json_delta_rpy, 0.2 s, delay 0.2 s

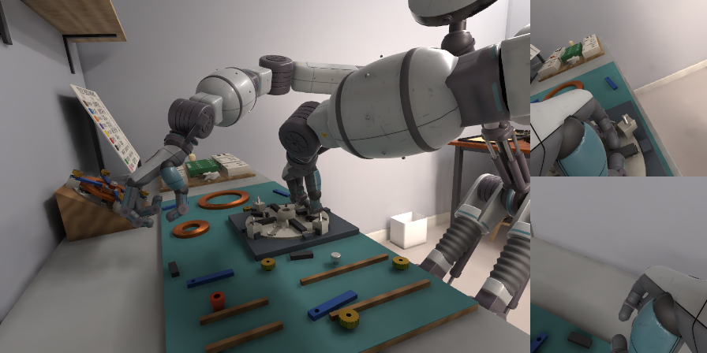R 959 17 87, -4 34 -94, 99 11 -1, 11, tips 24 36 134, 26 80 135, 9 55 93. L 614 2 40, -19 -1 -98, -6 100 0, 0, tips 24 -43 134, 27 -72 135, 9 -55 79. Base. Camera 923 626 313, -30 -92 -25, -94 33 -9

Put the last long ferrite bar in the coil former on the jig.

{"left": {"position": {"x": -0.2, "y": -0.1, "z": -0.4}}}
